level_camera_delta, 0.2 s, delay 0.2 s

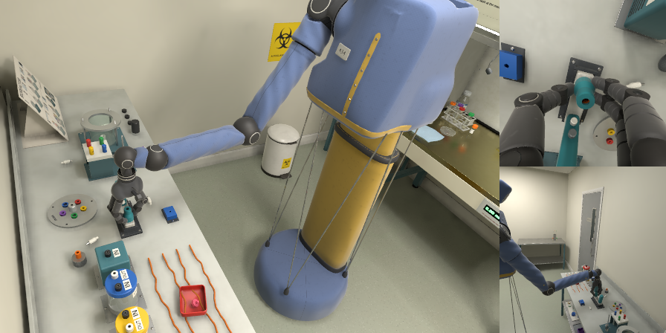R -310 1060 967, -3 100 -2, -76 -3 -65, 25, tips 0 -24 176, 15 24 177, -15 24 178. Base. Camera 1137, 8 62 78, 99 -14 0

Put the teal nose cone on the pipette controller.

R500501498500599500485t500520492i500484495m500484494 B500500500
